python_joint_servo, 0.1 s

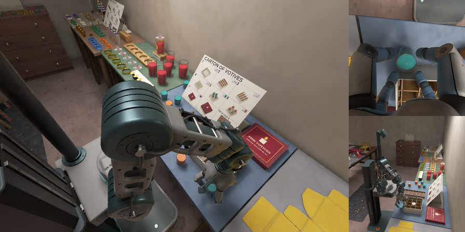R joints 98 -71 3 131 0 46 -71, 291 -290 78, 0 0 -100, 71 70 0, 56, tips 0 -38 157, 37 0 157, 0 37 157, -37 0 158. Torso joints 541. Base. Camera 18 -337 694, 48 49 -73, 74 -67 4
arm.servo_j([1.703, -1.241, 0.058, 2.282, -0.002, 0.801, -1.242])
arm.gripper.move(0.056)
arm.move_thumb(0.000, -0.038, 0.157)
arm.move_index(0.037, 0.000, 0.157)
arm.move_middle(0.000, 0.037, 0.157)
arm.move_ring(-0.037, 0.000, 0.158)
torso.move(0.541)
base.move(0.000, 0.000, 0.000)

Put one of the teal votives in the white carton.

arm.servo_j([1.702, -1.238, 0.086, 2.301, -0.001, 0.751, -1.244])
arm.move_middle(0.000, 0.038, 0.157)
arm.move_ring(-0.038, 0.000, 0.157)
